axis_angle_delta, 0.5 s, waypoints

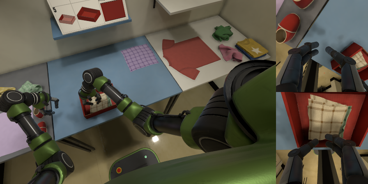R 536 77 93, -2 -3 -100, 10 -99 3, 17, tips 0 -18 145, 12 16 146, -12 16 147. L 578 305 116, 0 0 -100, 55 -84 0, 17, tips 0 18 146, 12 -17 146, -12 -16 147. Base. Camera 96 -25 842, 46 -21 -86, -41 -91 0

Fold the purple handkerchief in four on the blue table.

right position: 6.7 -8.9 1.5; rotation: 0.05 -0.05 -1.00 34.2; gripper: 3.0; thumb: 0.0 -0.6 0.0; index: 0.0 0.7 0.0; middle: 0.0 0.7 0.0
left position: 4.7 -10.3 -0.4; rotation: 0.01 0.01 1.00 15.2; gripper: 3.0; thumb: 0.0 0.6 0.0; index: 0.0 -0.6 0.0; middle: 0.0 -0.7 0.0
base: 0.0 0.0 0.0
